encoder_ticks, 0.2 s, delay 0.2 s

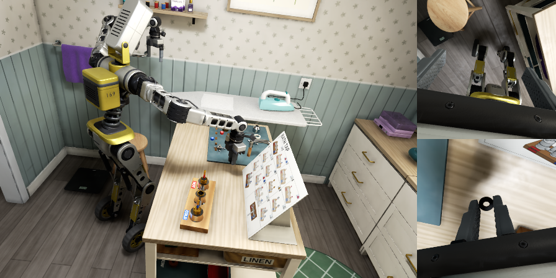R joints 75 106 -92 81 -83 74 -5, 230 -655 82, 0 -1 -100, -35 -94 0, 20. L joints 133 37 -102 101 126 -98 63, 378 143 358, 0 0 -100, 0 -100 0, 110. Torso joints 445. Base. Camera -678 -1207 852, 66 52 -53, 67 -73 11
2899,3258,1005,2973,1100,2894,1988,20,3561,2474,887,3202,3480,932,2764,110,445,0,0,2048

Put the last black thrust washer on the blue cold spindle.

2903,3405,1001,2989,1128,2913,1854,16,3561,2474,887,3201,3480,932,2764,110,444,0,0,2048
